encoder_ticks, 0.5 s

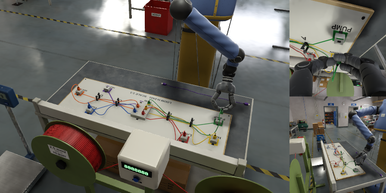R joints 86 -2 -127 91 -64 -44 104, 796 107 119, 63 -11 -77, 13 99 -3, 0, tips 0 -14 161, 15 -2 156, -15 16 162. Torso joints 930. Base. Camera 1975 -197 1184, -76 -10 -64, -13 99 0
3025,2030,605,3081,1321,1552,3230,0,0,-14,161,15,-2,156,-15,16,162,930,0,0,2048

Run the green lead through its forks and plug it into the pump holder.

2991,2046,627,3067,1324,1516,3185,0,0,-6,157,15,0,157,-15,0,152,930,0,0,2048
